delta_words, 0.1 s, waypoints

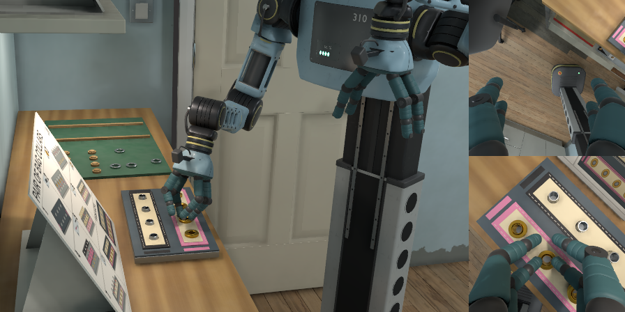R -83 582 1244, -20 91 -38, -88 1 48, 12, tips 19 -14 131, 19 14 131, -19 14 131, -19 -15 131. L 251 284 1006, 0 100 0, -72 0 70, 112, tips 19 66 131, 19 -66 131, -19 -66 131, -19 66 131. Base. Camera 1494, 2 34 94, 100 -5 0

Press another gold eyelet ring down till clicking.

R right 1 down 17 tipaway 0 close 1t500500500i500500500m500500500r500500500 L down 1 tipaway 0 B500500500
